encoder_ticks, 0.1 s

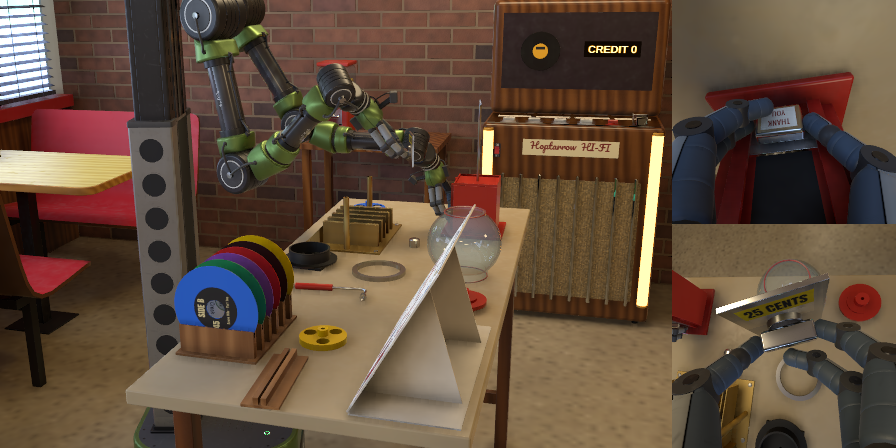R joints 28 4 132 60 -105 89, 521 -302 312, 63 3 -78, -10 -99 -12, 27, tips 0 -25 145, 12 33 146, -12 6 140. L joints -20 24 65 -45 -71 -84, 682 86 55, 30 -7 -95, 46 88 8, 34, tips 0 26 144, 12 -18 144, -12 -34 148. Torso joints 688. Base. Camera 420 -2177 690, -3 96 -28, 100 2 -2
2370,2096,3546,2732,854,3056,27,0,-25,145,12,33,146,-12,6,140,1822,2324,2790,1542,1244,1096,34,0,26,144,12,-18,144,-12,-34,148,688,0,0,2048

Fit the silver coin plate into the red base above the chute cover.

2370,2096,3547,2732,854,3056,12,0,-3,137,12,1,135,-12,6,140,1823,2325,2789,1542,1246,1095,58,0,42,145,12,-36,146,-12,-41,147,688,0,0,2048
